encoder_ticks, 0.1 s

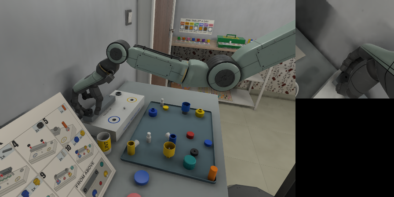R joints 0 48 56 3 -67 -5, 870 30 908, 0 0 -100, 100 8 0, 36, tips 20 28 149, 31 83 150, 9 84 150, -14 50 71. Torso joints 620. Base. Camera 581 572 1291, 10 -87 -49, -99 -13 4
2047,2597,2682,2080,1286,1997,36,20,28,149,31,83,150,9,84,150,-14,50,71,620,0,0,2048

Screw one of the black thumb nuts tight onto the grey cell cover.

2070,2589,2698,2094,1276,1975,41,20,27,149,31,85,150,8,88,149,-14,48,78,620,0,0,2048
